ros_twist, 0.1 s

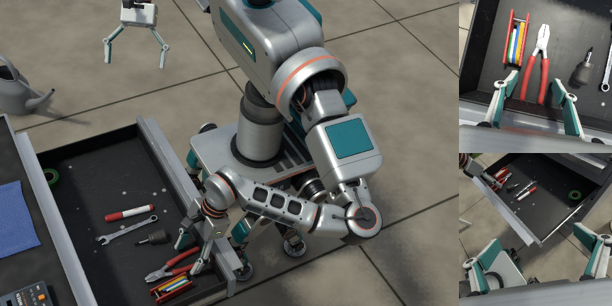R 448 -86 255, 36 58 -73, 84 -54 -1, 144. L 514 431 31, 36 2 -93, 6 -100 0, 74. Camera 897 1176 1398, -36 -56 -75, -88 46 7

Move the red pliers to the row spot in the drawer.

right_twist: {linear: {x: 0.000, y: 0.000, z: 0.000}, angular: {x: 0.00, y: 0.00, z: 0.00}}
right_gripper: {position: 0.144}
left_twist: {linear: {x: 0.000, y: 0.000, z: 0.000}, angular: {x: 0.00, y: 0.00, z: 0.00}}
left_gripper: {position: 0.074}
